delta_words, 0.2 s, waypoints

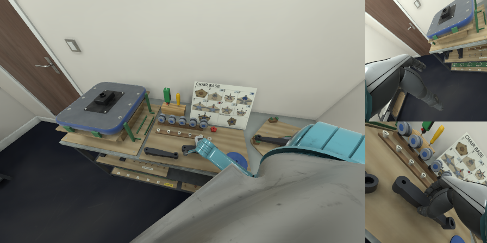R 88 656 367, 0 100 0, 5 0 100, 27, tips 15 27 124, 21 69 125, 4 69 125. L -537 369 -37, 0 100 0, 56 0 -83, 96, tips 15 12 123, 21 -106 124, 4 -106 125. Base. Head -34 48. Camera 718, 0 74 67, 100 0 0

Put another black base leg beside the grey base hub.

R right 20 up 44 away 15 cw 1 close 15t502523493i499483495m500492498 L right 0 B500500500 E500500
